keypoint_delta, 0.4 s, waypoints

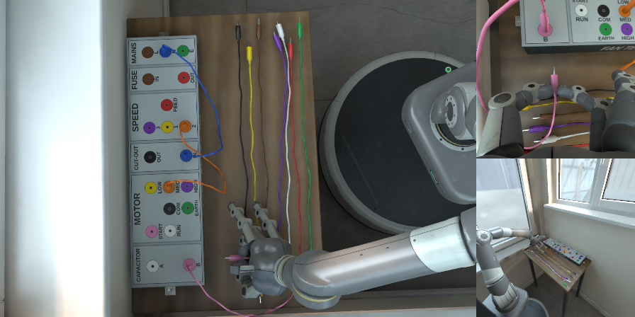R -11 1334 -61, -50 86 10, 8 -7 99, 5, tips 0 -16 158, 30 108 169, 0 12 160, -30 111 167. Base. Camera 1373, -1 99 12, 100 1 0

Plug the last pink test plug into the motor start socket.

R500480500501499505501500495t500510495i500491505m500486492r500489507
